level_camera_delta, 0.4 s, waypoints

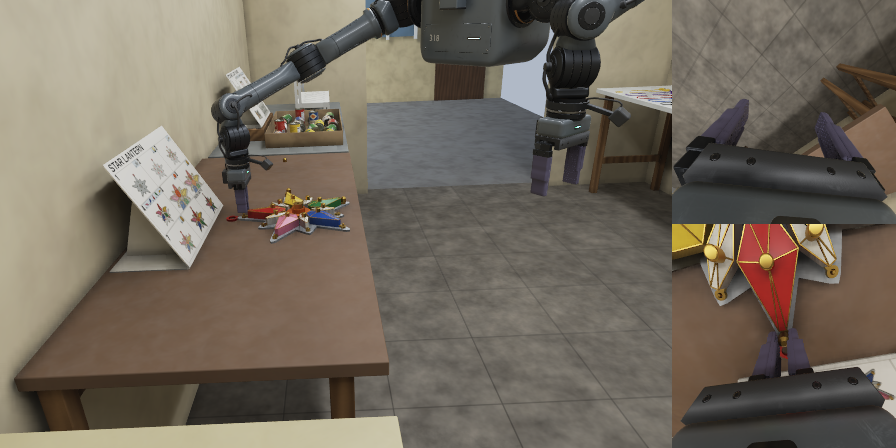R -292 507 1343, 0 100 0, -1 0 -100, 15. L 401 301 873, 0 100 0, -81 0 -59, 94. Base. Camera 545, -1 39 92, 100 4 0

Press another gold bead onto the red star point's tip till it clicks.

R500514500500500500485 L501499500500500502500 B500500500
